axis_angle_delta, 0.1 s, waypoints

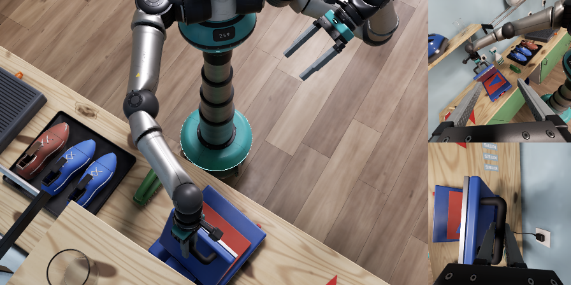R 642 -221 1175, 36 -11 -93, 56 -77 31, 18. L 304 126 1450, 28 -77 -57, -94 -11 -31, 80. Camera 804 -188 2329, -36 8 -93, 21 98 0

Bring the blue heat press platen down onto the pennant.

right position: -0.4 0.5 -0.1; rotation: 0.14 0.19 0.97 0.4; gripper: 0.0
left position: 0.0 0.0 0.0
